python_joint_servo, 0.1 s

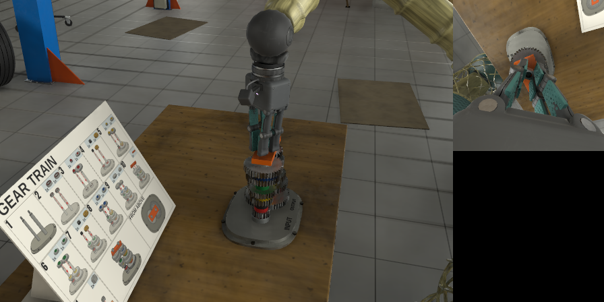R joints 126 21 66 102 -58 -75 -151, 671 55 210, 0 1 -100, 66 -75 -1, 15. Torso joints 510. Base. Camera 656 968 688, 9 -87 -48, -99 -11 1
arm.servo_j([2.202, 0.368, 1.156, 1.784, -1.013, -1.315, -2.642])
arm.gripper.move(0.015)
torso.move(0.510)
base.move(0.000, 0.000, 0.000)

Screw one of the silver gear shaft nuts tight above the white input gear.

arm.servo_j([2.240, 0.350, 1.104, 1.787, -0.979, -1.274, -2.372])
arm.gripper.move(0.007)
